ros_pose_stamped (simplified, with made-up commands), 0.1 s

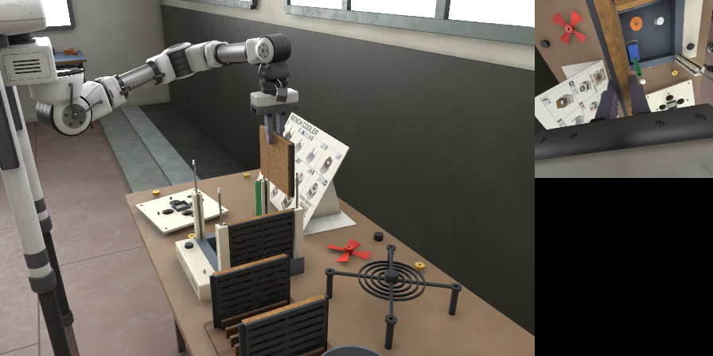R 719 -225 343, 0 0 -100, -100 1 0, 17. Base. Camera 231 -1260 725, 38 84 -40, 91 -42 -2
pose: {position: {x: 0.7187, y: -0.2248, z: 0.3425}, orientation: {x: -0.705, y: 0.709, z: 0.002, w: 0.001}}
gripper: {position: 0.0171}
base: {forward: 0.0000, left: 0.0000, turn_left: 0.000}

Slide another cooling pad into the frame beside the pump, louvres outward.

pose: {position: {x: 0.7255, y: -0.2250, z: 0.3301}, orientation: {x: -0.704, y: 0.710, z: 0.001, w: 0.002}}
gripper: {position: 0.0081}
base: {forward: 0.0001, left: 0.0000, turn_left: 0.000}
